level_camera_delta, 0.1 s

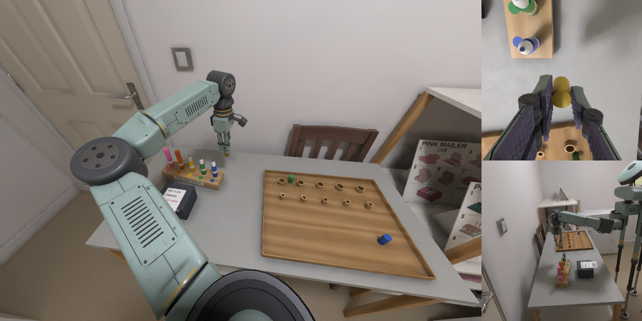R -59 403 528, 1 100 0, 28 -1 96, 20. Base. Camera 581, 0 67 74, 100 0 0

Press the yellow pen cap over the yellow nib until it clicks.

R448486500500500501491
